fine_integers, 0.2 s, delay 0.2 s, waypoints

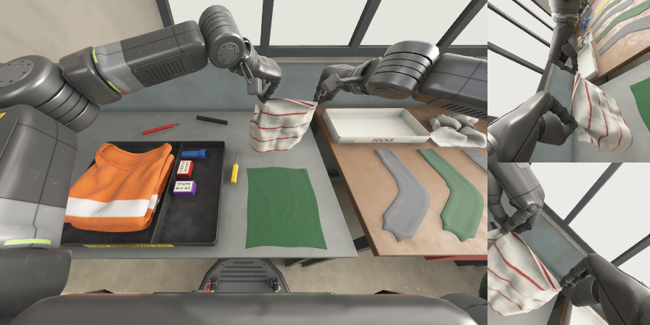R 544 -232 282, 34 0 -94, 93 17 33, 0, tips 15 42 124, 26 50 126, 5 42 122, -10 43 56, -22 42 51. L 544 -62 288, 34 0 -94, -40 90 -15, 0, tips 13 -43 123, 23 -43 123, 7 -50 125, -10 -43 56, -22 -42 51. Base. Head 0 50. Camera 94 -2 561, 60 0 -80, 0 -100 0
54372,-23204,28211,18430,21905,3250,0,1464,4228,12354,2552,4951,12552,530,4191,12198,-1006,4263,5587,-2194,4182,5078,54356,-6185,28756,-6131,27364,-1087,0,1308,-4259,12278,2294,-4320,12320,680,-5012,12538,-983,-4267,5583,-2181,-4158,5112,0,0,0,17,8742

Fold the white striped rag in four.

53973,-23605,28211,18421,21907,3247,59,1962,7401,10652,1758,3098,11657,418,3104,11467,-1004,4246,5592,-2129,4098,5141,53956,-6386,28756,-6139,27360,-1077,0,1907,-7215,10705,1789,-3084,11660,411,-3410,11525,-993,-4287,5550,-2143,-4161,5150,5,-25,-1,27,8740
